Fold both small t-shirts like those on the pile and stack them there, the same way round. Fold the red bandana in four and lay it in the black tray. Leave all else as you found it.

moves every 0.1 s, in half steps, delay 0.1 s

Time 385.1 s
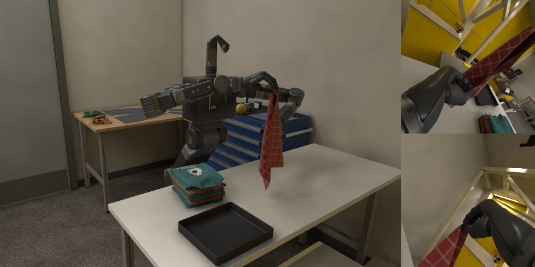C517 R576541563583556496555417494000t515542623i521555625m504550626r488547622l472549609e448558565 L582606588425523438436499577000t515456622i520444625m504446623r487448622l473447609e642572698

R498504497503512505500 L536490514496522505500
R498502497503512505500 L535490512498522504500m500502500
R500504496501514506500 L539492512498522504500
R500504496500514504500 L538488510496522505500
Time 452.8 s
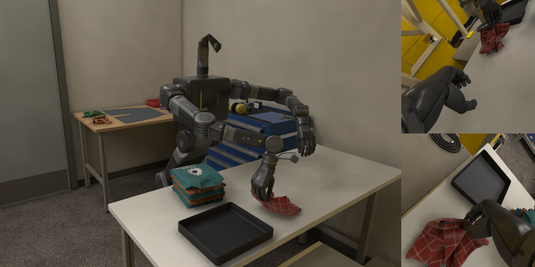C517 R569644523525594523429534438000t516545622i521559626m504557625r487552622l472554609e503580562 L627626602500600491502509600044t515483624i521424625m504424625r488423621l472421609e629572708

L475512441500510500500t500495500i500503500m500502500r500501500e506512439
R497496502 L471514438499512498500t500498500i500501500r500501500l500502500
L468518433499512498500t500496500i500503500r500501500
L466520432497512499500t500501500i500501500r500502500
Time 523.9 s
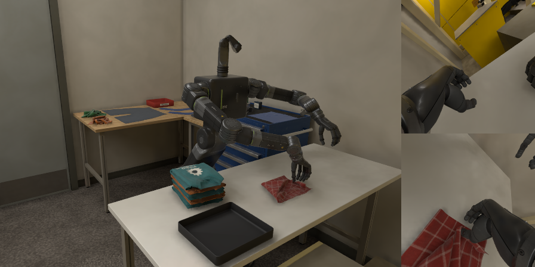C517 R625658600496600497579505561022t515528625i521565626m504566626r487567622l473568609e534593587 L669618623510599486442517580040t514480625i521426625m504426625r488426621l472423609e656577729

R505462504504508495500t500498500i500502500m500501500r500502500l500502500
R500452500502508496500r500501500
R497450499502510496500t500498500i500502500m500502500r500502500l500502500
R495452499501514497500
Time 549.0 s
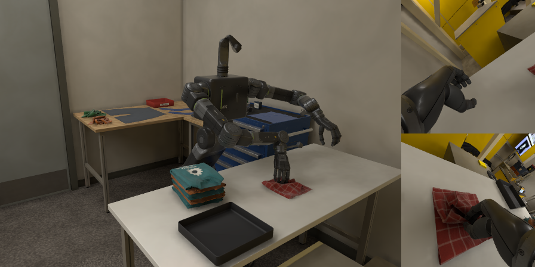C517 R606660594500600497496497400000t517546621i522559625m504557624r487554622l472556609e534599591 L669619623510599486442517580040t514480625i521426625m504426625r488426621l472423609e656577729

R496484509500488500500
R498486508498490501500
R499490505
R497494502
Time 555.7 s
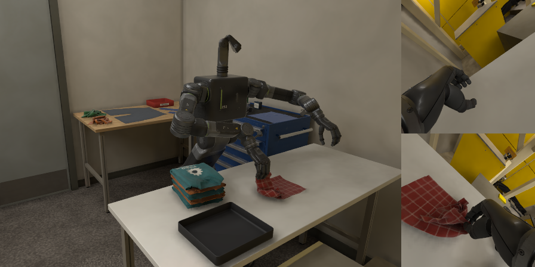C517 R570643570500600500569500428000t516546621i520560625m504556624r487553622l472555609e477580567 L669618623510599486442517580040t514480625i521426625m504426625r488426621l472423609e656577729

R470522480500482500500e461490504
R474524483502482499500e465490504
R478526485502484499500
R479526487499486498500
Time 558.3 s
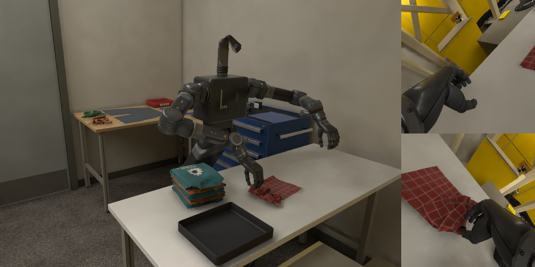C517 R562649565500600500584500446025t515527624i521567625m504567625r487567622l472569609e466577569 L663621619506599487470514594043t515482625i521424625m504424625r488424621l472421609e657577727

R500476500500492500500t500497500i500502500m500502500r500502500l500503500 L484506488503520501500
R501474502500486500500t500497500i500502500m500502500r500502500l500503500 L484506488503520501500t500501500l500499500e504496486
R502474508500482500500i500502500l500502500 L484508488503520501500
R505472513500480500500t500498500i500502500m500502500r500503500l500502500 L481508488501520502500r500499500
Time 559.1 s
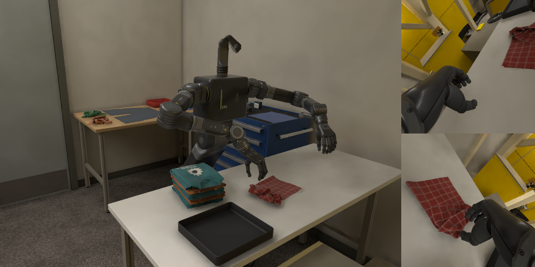C517 R564639568500600500594500467035t515522624i521572625m504572625r487573622l472575609e466569567 L657625613501599490498510599046t515484625i521423625m504422626r488422621l472420609e657578720

R515478526500476500500i500502500l500502500 L480510486503522501500
R517482525502476499500t500498500i500502500r500502500l500502500 L479510487503522501500t500501500i500499500m500499500r500499500l500499500
R516490523502474499500 L480510486503520501500
R513496523500474500500t500498500i500502500m500501500r501502500l500502500 L478510485502522499500t500502500i500498500m500499500r500499500l500499500
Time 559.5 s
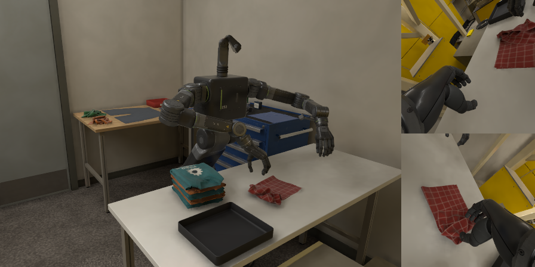C517 R567636572500600500598500482040t515520624i521574625m504574625r487575622l472577609e467567567 L653628611499600491512509599047t515484625i521422625m504422626r488421621l472419609e657579717

R513498523500474500500i500501500 L477510483502522499500
R512498521500476500500t500498500i500501500m500502500 L475510484502522499500m500498500r500498500l500498500
R512500521500474500500 L475512484502522499500
R513500523500474500500t501498500i500501500m500502500r500502500l500501500 L475512484502522499500t500501500i500499500
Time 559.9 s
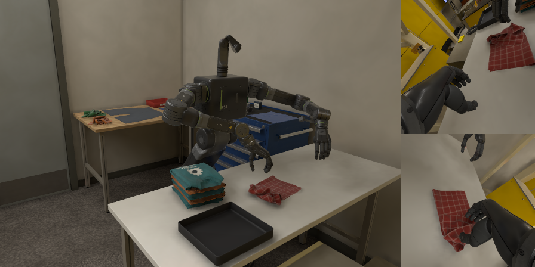C517 R570636577500600500600500502043t514518624i521576625m504576625r488576622l472578609e472566565 L648631607498600493528507596051t515486625i521421625m504420626r487420621l472417609e657582710

R515500522499474498500i500501500 L475514484502522499500
R515500522499474498500i500502500l500502500e523494496 L472514484502522499500t500502500i500498500m500499500r500499500l501499500
R513502523500474500500t500499500 L469516483502522499500
R514502524500474500500t500499500m501501500r500501500l500502500 L471514482502520499500t500502500m501498500r500498500l500499500
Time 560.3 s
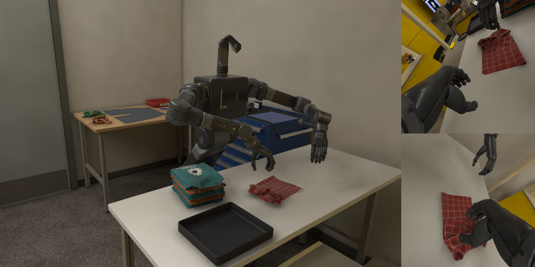C517 R574636581500600500598500520046t515516624i521577625m503577625r488578622l472580609e476565565 L643634604498600494542506590053t515487625i521419625m503419626r487419621l473416609e656584704

R517504525500474500500i500501500 L469516483503520501500l500499500
R517504525500474500500t500498500i500501500m500502500r500502500 L471516482502520499500i500499500m500499500l500499500
R517504525500474500500i500501500 L470518480502520499500r500499500l500499500
R517504525500476500500i500502500l500501500 L468518481502520499500t500501500i500498500m500499500r500499500l500499500
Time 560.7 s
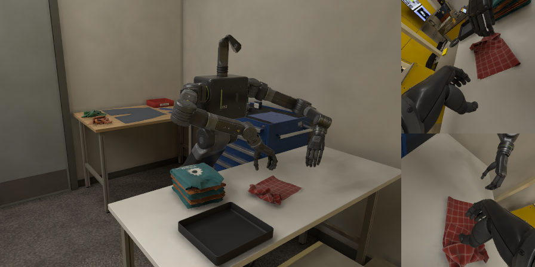C517 R577638586500600500593500537049t515515624i521578625m504579625r488580622l472581610e482567564 L638638600498600496555504584056t515488625i521418625m504418626r487417621l472415609e654587697

R520504527502476499500 L467516479502520499500
R520504527500476500500t500499500m500501500r500501500l500502500 L467516479502518499500
R520506527500476500500 L466518478500514500500
R523508528500478500500t500498500i500501500m500502500r500502500 L464518477500508500500t500501500m500499500r500499500l500499500e488506468
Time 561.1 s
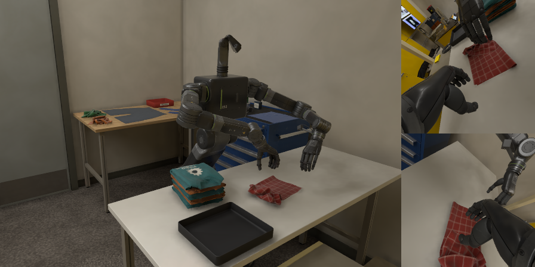C517 R581639591500600500585500552051t515514624i521580625m504580625r488580622l472583610e488569564 L632641595498600498565503576057t515489625i521417625m504417626r487417621l472414609e651589690

R527512535500480500500m500501500 L460520475500506500500
R534516538498480501500i500501500m500501500l500501500e554512506 L459518473499504498500
R536524539498480501500i500501500e558516508 L460520475499504498500
R536530539498482501500t500499500i500501500m500501500r500501500e560520512 L464520477500504500500
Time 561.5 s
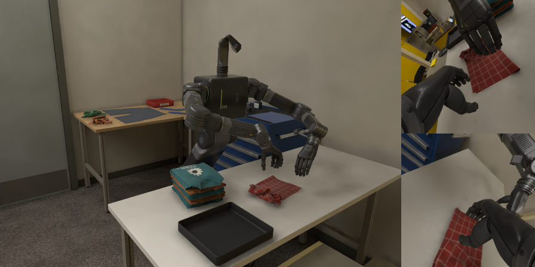C517 R588642598499600499577501564054t515512624i521581625m504581625r488582622l472584610e499572566 L624646590498600498567503574058t515490625i521417625m504416625r487416621l472413609e649591684

R533534537500484500500i500501500e552528514 L467524479500506500500
R530534531500484500500e546526515 L474524483
R522534522 L479526487
R516534516498494501500 L482526489
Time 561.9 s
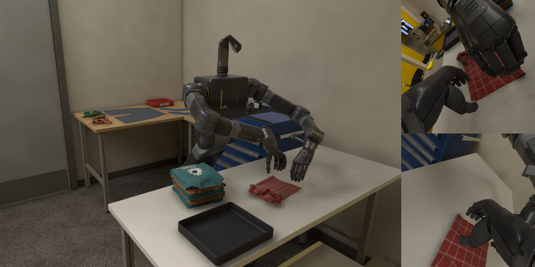C517 R594650604499600499570501571055t515512624i521582625m504582625r488583622l472584610e508577568 L619651586498600498569503572058t515490625i521417625m504416625r487416621l472413609e645594679

R511536512 L487530494
R508532509 L488526495
R503522505 L494518497
hold
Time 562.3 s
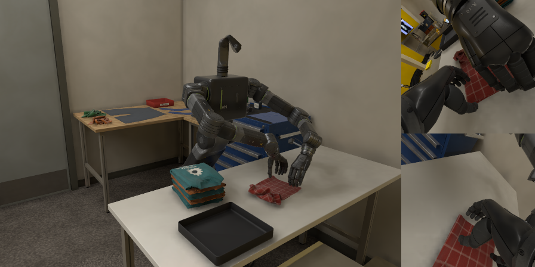C517 R596656606498600499569502572055t515512624i521582625m504582625r488583622l472584610e511582570 L617656585498600498569503572058t515490625i521417625m504416625r487416621l472413609e643597677

hold
hold
R498502501 L499502503
R501506502501500497500 L499506503
R501510502 L499510503
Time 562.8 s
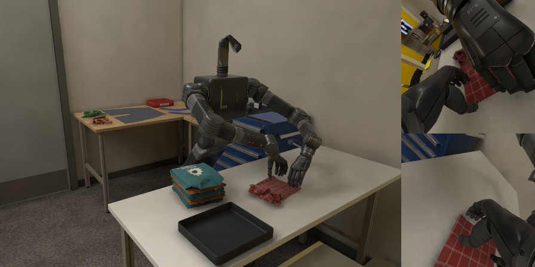C517 R596657606499600499569502572055t515512624i521582625m504582625r488583622l472584610e511582571 L617658585498600498569503572058t515490625i521417625m504416625r487416621l472413609e643597677

R499512503 L499512503
R499514503502500499500 L499514503
R500514504 L499512503
R502510503 L499510503
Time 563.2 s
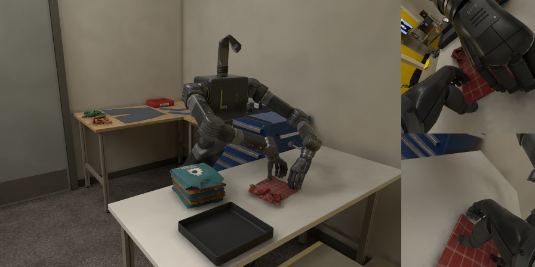C517 R597660606500600500569500572055t515512624i521582625m504582625r488583622l472584610e511585571 L617660585498600498569503572058t515490625i521417625m504416625r487416621l472413609e642598677

R499508503t500501500r500498500l500498500 L501510502r500501500l500502500
R498504501t500506500i500497500m500499500r500494500l500494500 L498506501t501495500i500503500m500502500r500506500l500507500
R496502498t500503500i500498500m500498500r500498500l500499500 L497506499t501489499i499506500m500503500
Rt500505500i500497500r500496500l500496500 L495504499t501480497i499510499m500505499
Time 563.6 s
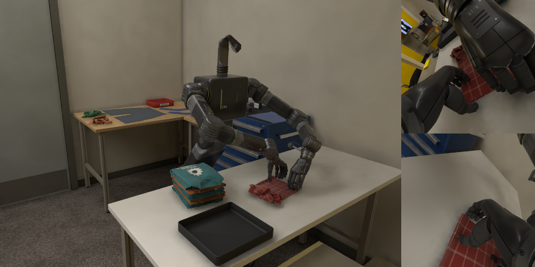C517 R597661606500600500569500572051t515514624i521580625m504581625r488579622l472580610e511586572 L617661585498600498569503572055t515489625i521419625m504418626r487420621l472419609e642599677

R495500496t501512499i500494500m500496500r500496500 L494504497t501478497i500510499m500506499r500503500l500502500
R494500497t501520497i499490499m500494499l500496500 L494504497t501481497i500510499m500508499r500506500l500505500
R494500497t502525494i499486498m500491498r500496500l500496500 L495502499t499509502i500498501m500501501r500502500l500501500
R494500497t501519495i500488498m500491499r500494500l500494500 L495502499t499508502i500499501m500499501r500503500l500503500
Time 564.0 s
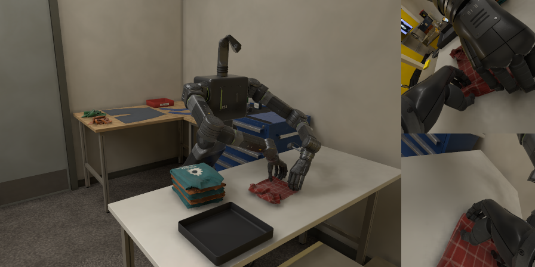C517 R596662605500600500569500572024t516533622i520570624m504574624r488574622l472576610e511586572 L616662584498600497569503572026t516469622i521430625m504425624r487425621l472423609e641599676

Rt500508498m500493499r500493500l501493500 Lt499504501i500500501m500500501r500504500l500504500
R496498498t499498502i500498500m500496500r500493500l501493500 L497504499t500501501i500502500r500504500l500504500
R496498498t499494503r500495500l500495500 L495504499t500504501i500501500m500502500r500501500l500501500
R495498496t499492503i500502501m500500501r500498500l500498500 L495504499t500501501i500502500m500501500r500502500l500502500
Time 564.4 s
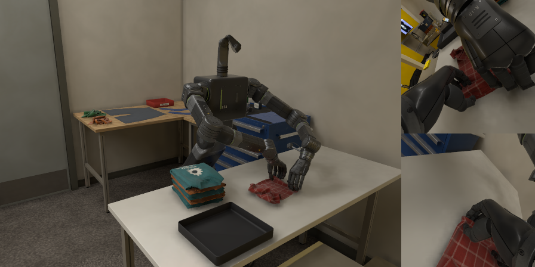C517 R595662605500600500569500572012t516539621i521563623m504568624r488566622l473568610e510586571 L616661583498600498569503572033t516475624i521429625m504425625r487429621l472427609e641599675

R495498496t500490502i500504501r500501500l500501500 L495504499t500492499i500506499m500502500r500504500l500504500
R495498496t500489502i500505501m500501501r500503500l500503500 L495504499t501482496i500510498m500505499
R495500499t500494502i500502501m500499501r500501500l500501500 L494504497t502476492i500513496m500507498r500503500l500503500
R495500499t500501500m500501500r500497500l500497500 L495502499t502481493i500511497m500507498r500503500l500503500
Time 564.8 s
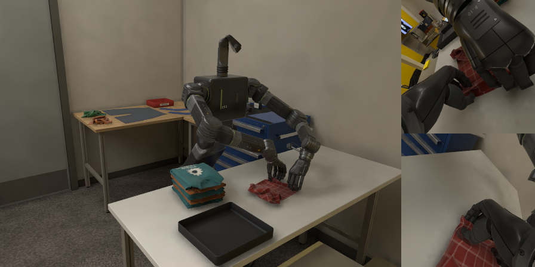C517 R595662604500600500569500572024t515529623i521568625m504568625r488568622l473570610e509586571 L615662583498600498569503572010t516459620i521439623m504430624r487433621l472431609e640599675

R494500497t501511498i500495499m500498499 L495500499t501490496i500507498m500505499r500504500l500504500
R494500497t502520494i500490497m500495498 Li500507499m500503500
R494500497t502521493i500489497 L496500498t501492497i500508498m500503500r500503500l501503500
Ri500492498m500495499r500498500l500498500 L495500496r500503500l501503500
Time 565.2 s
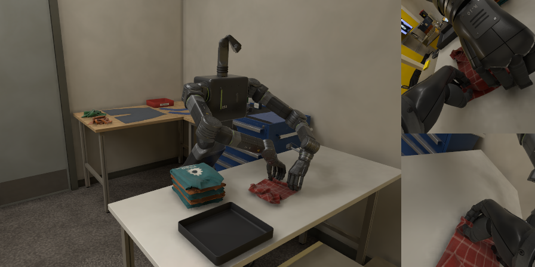C517 R594662603500600500569500572002t517545619i521560623m504564623r488564622l473566610e508586571 L614662582498600498569503572002t517456619i521441623m504436623r487437621l472435609e640599674

R495498499t501509497i500494499m500496500r500497500l500497500 L494500497t501490496i499509497m500503500r500503500l500503500
R495498499i500492498m500496500r500497500 L494500497
R495498496t501509496r500497500l500497500 L494500497t501489496m500502500r500502500l500502500
R495498496t501510495i499490497m501496499r500497500l500497500 L494500497i499510497
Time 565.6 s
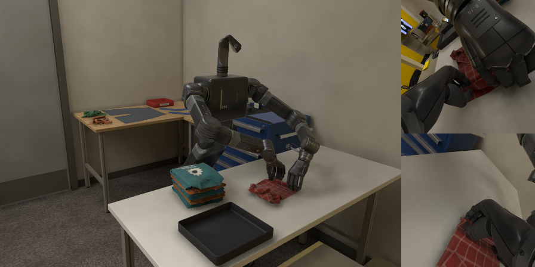C517 R593662603500600500569500572000t516547620i521560624m504561624r488561622l472563610e507586571 L613662581498600498569503572001t517455620i521441624m504438623r487440621l472438609e639599673

L495500499t501489496m500502500
R495498499t501511495 L495500499i500512497r500501500l500501500
R495500499m500497499r500499500l500499500 L495502499t501488495m500503499r500502500l500502500
Ri500490497 L496502498t501487495i500512496m500503499
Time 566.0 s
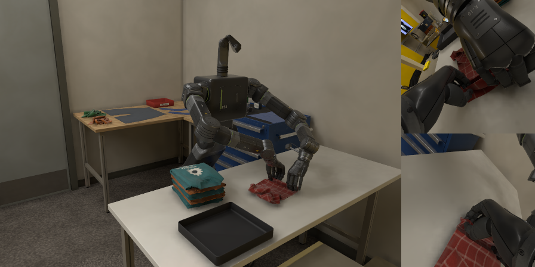C517 R592662602500600500569500572000t516547620i521560624m505560624r488558622l472560610e507586571 L613661580498600497569503572001t517456621i521441625m504439624r487441621l472440609e639599673

Ri500489497m500496499r500499500l500499500 Lt501486494i499512496r500502500
Rt502512495 Ll500501500
Rr500499500l500499500 Li499513495m500503499
Rt502513494i499489496m500496498r500498500l500499500 Ll500501500
Rm500495498l500499500 Lr500501500
R498500501i499488496 Lm500503499
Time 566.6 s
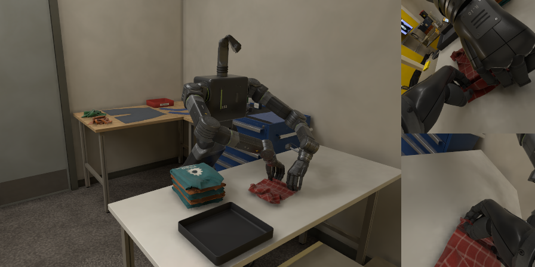C517 R592662602500600500569500572000t516546620i521559625m504559624r488556622l472558610e506586571 L612661580498600497569503572000t517456621i521441625m504440624r487444622l472442609e638599672

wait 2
R497492499t502514494l500499500e500490496 L498496501
R497484499e497486495 L498486501t501485493
R497476499e494484494 L497478499t501485494
R498472501i500487495m500495498r500499499e494484494 L497468499i499514495
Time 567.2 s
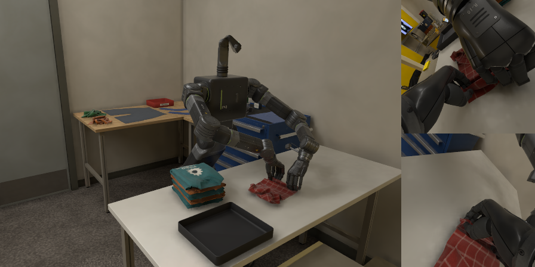C517 R592660601500600500569500572000t516547621i521560625m504559624r488556622l472558610e506584570 L612660580498600498569503572000t517456621i521441625m504440624r487444621l472442609e639599672

R497468502e496482493 L497468502m500503499l500501500
R496468500e494482494 L497466502t501485493m500504499r500501500
R497468499l500499500e493486495 L497468499l500501500
R497470499t501514493e497482495 L496470498i500516495
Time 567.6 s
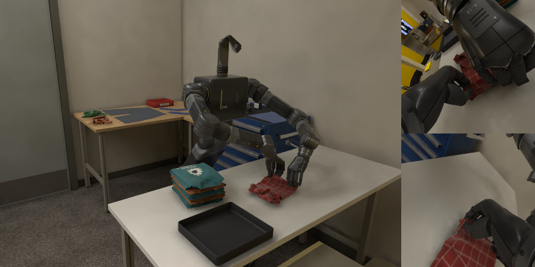C517 R592654601500600500569500572000t517547621i522560625m504559624r488555621l472557610e505580568 L612654580498600498569503572000t517455621i520440625m504440624r487444622l472443609e641596673

R498474501 L497474499r500501500
R498478501 L498476501t501484493l500501500
R498486501 Li499516494m500504499r500501500
L498492501t501483492r500501500l500501500
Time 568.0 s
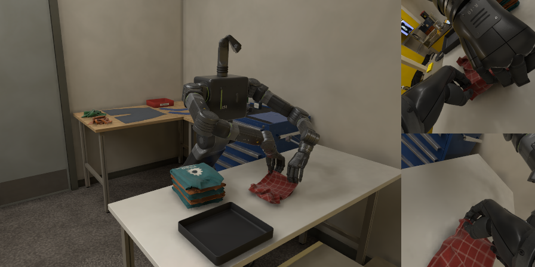C517 R592650601500600500569500572000t517547621i522560625m504558624r488555621l472557610e505578568 L612650580498600498569503572000t517456622i522441626m504441624r487445622l472443609e642595673

Lm500505498l500501500
Li498516494r500501500
Lt501482492
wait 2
Li500517494
R498496501 Ll500501500
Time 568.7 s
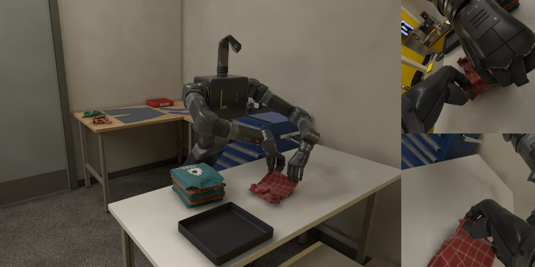C517 R591649601500600500569500572000t517547621i522560625m504558624r488555621l472557610e505578568 L611649580498600498569503572000t517455622i521441626m503441624r487446622l472444609e642594672

R496486500500502500500 L497488499500502500500r500501500e503490494
R495476499 L495478499m501505498e504484491
R496468498500504500500 L494468497502504499500
R496464498 L493464495
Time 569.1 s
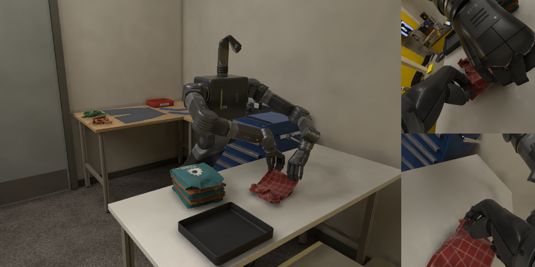C517 R591646601500600500570500571000t517547621i522560625m504558624r488555621l472557610e503576567 L611646579498600498570503571000t517456622i522441626m504442624r487447622l472445609e642592671

R496462498500504500500 L493462492502504499500i498517493
R495460496 L493460495
R495456496500504500500 L493458495501504497500
R495454496500504500500 L493454495501504497500
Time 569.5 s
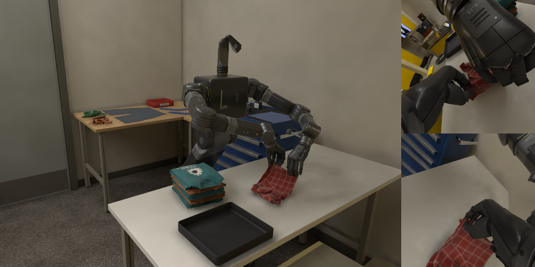C517 R590638599500600500572500569000t517547621i522560625m504558624r488555621l472557610e501572566 L610639578499600499572501569000t517456622i520441626m504442624r487447622l472445609e643588669

R496452498500506500500 L493452495501506497500
R498452497e493470495 L494450494502506499500
R499450498500504500500e495466496 L495448496
R500448500500504500500 L497448495500504500500
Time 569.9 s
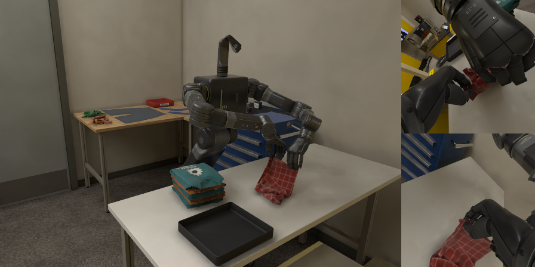C517 R590629598500600500574500567000t517547621i522560625m504558624r488555621l472557610e500566565 L609629576500600500574500567000t517456622i520441626m504442624r487447622l472445609e643584666

R500446500500504500500 L498446497500504500500
R500446500500504500500 L497446495500504500500
R501444497500504500500 L497444495500504500500
R501444497500504500500 L497444495500504500500
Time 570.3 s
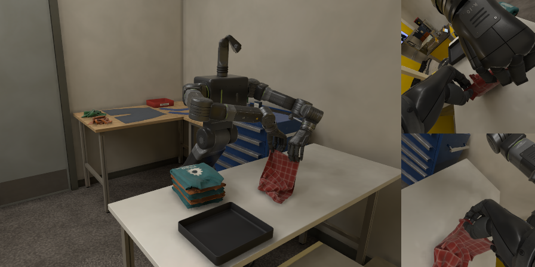C517 R590618598500600500576500565000t517547621i522560625m504558624r488555621l472557610e499561564 L608619575500600500576500565000t517456622i520441626m504442624r487447622l472445609e643579664

R501444497500504500500 L498444497500504500500e499466487
R500446500500506500500 L499444498500504500500
R500446500 L499444498500504500500
R499446503500504500500e498472501 L498446501500504500500
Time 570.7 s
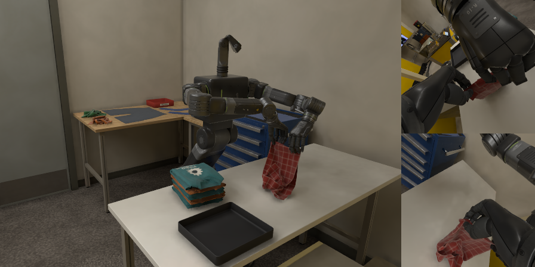C517 R591608597500600500578500562000t517547621i522560625m504558624r488555621l472557610e498556564 L608608574500600500578500562000t517456622i520441626m504442624r487447622l472445609e643573662

R499446503e501468502 L498446501
R502446503500502500500 L499448503500502500500
R505448504500502500500 L502446503500502500500
R506450506 L505450504
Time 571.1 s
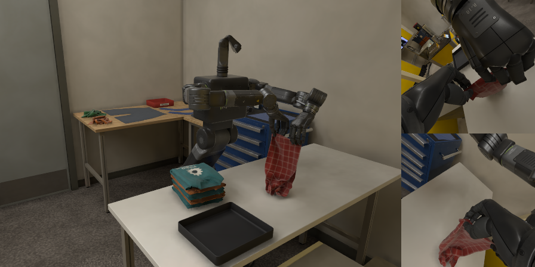C517 R591598598500600500579500561000t517547621i522560625m504558624r488555621l472557610e498550565 L608598574500600500579500561000t517456622i520441626m504442624r487447622l472445609e642568660

R506452506500502500500 L505452504500502500500
R506454506500502500500 L505454504500502500500
R506456506 L506454506
R507458508500502500500 L506458506500502500500
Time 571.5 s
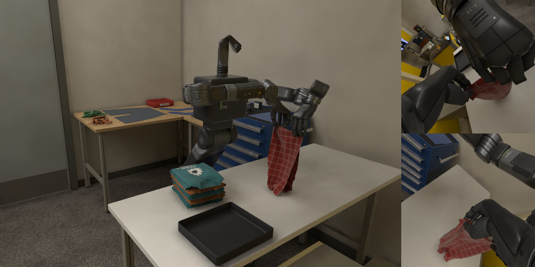C517 R592589598500600500580500560000t516547621i522560625m504558624r488555621l472557610e499546566 L610589575500600500580500560000t517456622i520441626m504442624r487447622l472445609e642563660

R507462508e513476506 L506460506
R507464508500502500500 L506464506500502500500
R506466506 L506466506
R506470506 L504470507
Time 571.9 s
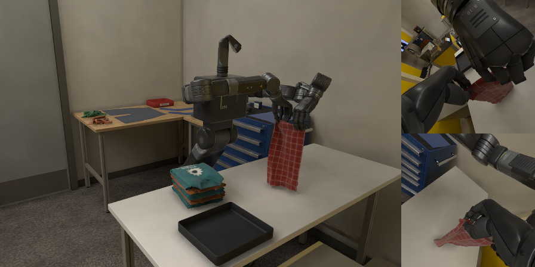C517 R594582599500600500581500559000t516547621i522560625m504558624r488555621l472557610e501542567 L611582576500600500581500559000t517456622i520441626m504442624r487447622l472445609e642560659

R503480505
hold
L500498500
hold
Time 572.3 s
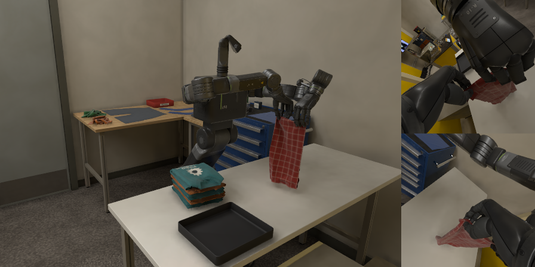C517 R595579600500600500581500559000t516547621i522560625m504558624r488555621l472557610e502541567 L612580576500600500581500559000t517456622i520441626m504442624r487447622l472445609e642559659

hold
hold
hold
hold
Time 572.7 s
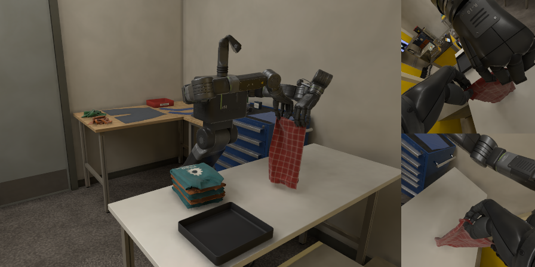C517 R595579600500600500581500559000t516547621i522560625m504558624r488555621l472557610e502541567 L612580576500600500581500559000t517456622i520441626m504442624r487447622l472445609e642558659

hold
hold
hold
hold
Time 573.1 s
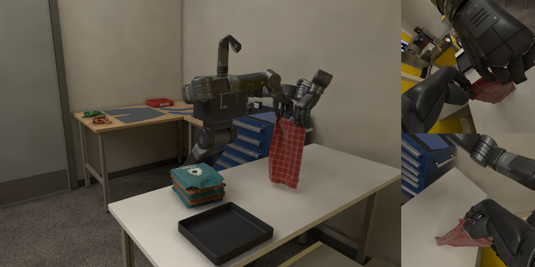C517 R595579600500600500581500559000t516547621i522560625m504558624r488555621l472557610e502541567 L612580576500600500581500559000t517456622i520441626m504442624r487447622l472445609e642558659

hold
R506492506 L505494509e505490504
R511484512 L512492514
R519480517 L520490519
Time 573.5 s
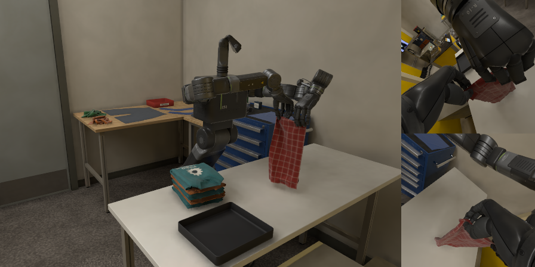C517 R596578600500600501581500559000t516547621i522560625m504558624r488555621l472557610e503540567 L613579577500600500581500559000t517456622i520441626m504442624r487447622l472445609e643557660

R520482519 L522494518
R520486519 L522494518
R520488519 L522496518
R523490519 L523496519
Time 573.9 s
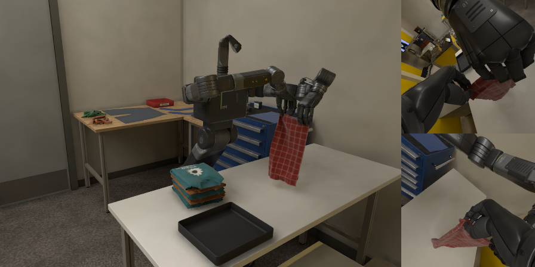C517 R600576604500600500581500559000t516547621i522560625m504559624r488555621l472557610e508538569 L617578580500600500581500559000t517456622i520441626m504442624r487447622l472445609e645558663

R523492519 L524498521
R526498522e528490512 L527502524
R527504524 L527506524
R523510519 L522510518
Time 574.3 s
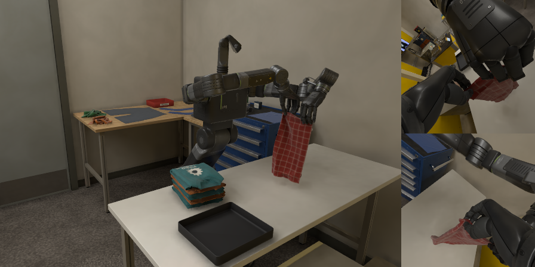C517 R605576607500600500581500559000t516547621i522560625m504559624r488555621l472557610e513537571 L623579584500600500581500559000t517456622i520441626m504442624r487447622l472445609e648559667

R511514512 L509512508
R495518499 L494516497
R480518489 L479520487
R466520480 L467520479
